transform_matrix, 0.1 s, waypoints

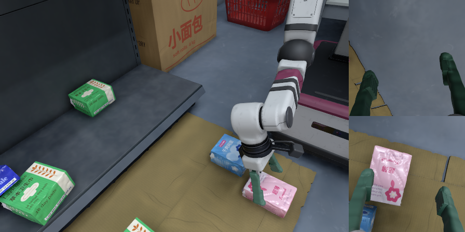R 441 -101 123, 0 38 -93, 100 0 0, 100. L 433 198 224, -2 4 -100, 2 100 4, 100. Camera 821 -47 683, -54 -51 -67, -62 78 -9
right matrix: 0.000 1.000 -0.001 0.441 0.926 0.000 0.378 -0.101 0.378 -0.001 -0.926 0.123; gripper: 0.100
left matrix: -1.000 0.018 -0.024 0.433 0.017 0.999 0.045 0.198 0.024 0.044 -0.999 0.224; gripper: 0.100

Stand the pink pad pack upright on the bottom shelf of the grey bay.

right matrix: -0.008 1.000 -0.006 0.403 0.909 0.010 0.417 -0.099 0.417 -0.002 -0.909 0.099
left matrix: -1.000 0.018 -0.023 0.433 0.017 0.999 0.032 0.198 0.024 0.032 -0.999 0.224
